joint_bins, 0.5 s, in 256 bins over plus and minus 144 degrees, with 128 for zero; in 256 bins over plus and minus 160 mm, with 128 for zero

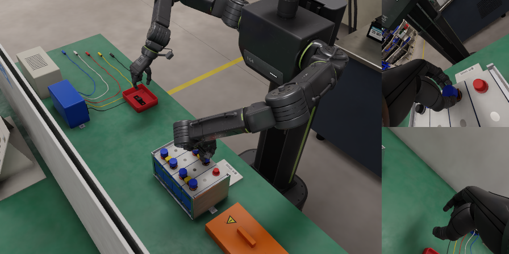R joints 113 77 -121 129 -124 59 -118, 467 -285 217, 0 0 -100, 100 1 0, 22, tips 12 15 105, 13 63 105, 5 36 62, -8 34 55, -18 33 50. L joints 102 21 -127 79 143 -80 -126, 459 103 155, 1 1 -100, 96 27 1, 19, tips 13 -22 104, 20 -53 105, 6 -54 104, -9 -36 47, -18 -35 43. Torso joints 710. Base. Camera 959 684 1055, -42 -57 -71, -80 60 0

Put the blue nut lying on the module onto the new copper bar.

128 128 128 128 128 128 128 71 128 128 128 128 128 128 128 128 128 128 128 128 128 128 128 128 140 131 139 128 146 157 79 129 142 131 129 120 130 128 121 130 128 128 128 128 128 128 128 128 128 128
